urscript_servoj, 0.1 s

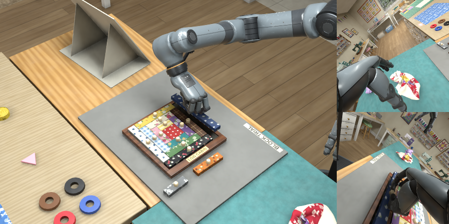R joints -1 62 23 96 104 -99 -70, 443 -471 65, 5 6 -100, 25 97 7, 1, tips 17 32 107, 25 56 109, 6 45 63, -13 42 57. L joints 101 49 -62 99 -104 94 -109, 505 -29 287, 0 0 -100, -100 0 0, 96, tips 17 13 122, 29 -106 123, 6 -107 125, -18 -107 121. Torso joints 654. Camera 1352 80 1114, -58 -41 -70, -58 81 0
servoj([-0.0135, 1.0880, 0.3975, 1.6817, 1.8065, -1.7347, -1.2184]) # right
rq_move(252) # right
set_thumb([0.017, 0.032, 0.107]) # right
set_index([0.025, 0.056, 0.109]) # right
set_middle([0.006, 0.045, 0.063]) # right
set_ring([-0.013, 0.042, 0.057]) # right
servoj([1.7663, 0.8489, -1.0802, 1.7257, -1.8210, 1.6363, -1.9110]) # left
rq_move(0) # left
set_thumb([0.017, 0.013, 0.122]) # left
set_index([0.029, -0.106, 0.123]) # left
set_middle([0.006, -0.107, 0.125]) # left
set_ring([-0.018, -0.107, 0.121]) # left
set_torso([0.654])

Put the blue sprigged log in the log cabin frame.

servoj([-0.0605, 1.0482, 0.4232, 1.7117, 1.7711, -1.6857, -1.2915]) # right
rq_move(255) # right
set_thumb([0.018, 0.038, 0.105]) # right
set_index([0.025, 0.050, 0.105]) # right
set_ring([-0.013, 0.041, 0.058]) # right
servoj([1.7655, 0.8489, -1.0805, 1.7245, -1.8213, 1.6354, -1.9122]) # left
